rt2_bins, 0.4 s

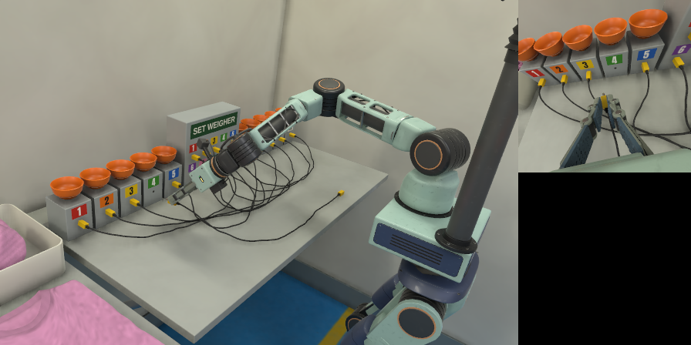R 617 298 910, 69 11 -72, 15 -99 -1, 13. Camera -142 1078 1518, 49 -76 -42, -81 -58 11

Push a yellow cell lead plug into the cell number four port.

0 178 107 114 128 129 101 255
